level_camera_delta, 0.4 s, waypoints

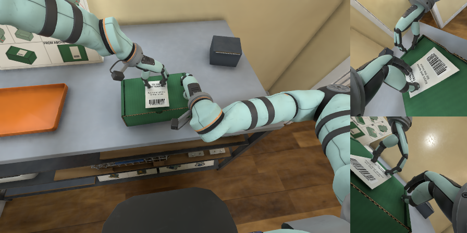R 42 399 343, -10 82 57, -15 -58 80, 14, tips 12 29 103, 18 55 105, 4 56 105. L -57 401 363, 0 100 1, -96 0 -26, 32, tips 13 -16 104, 18 -61 105, 4 -60 105. Base. Head -8 50. Camera 1304, 2 86 51, 100 -2 0

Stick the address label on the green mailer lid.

R500504504500500500511t501489503m500500500 L507508461499500500499t499497500i500500500m499496502 B500500500
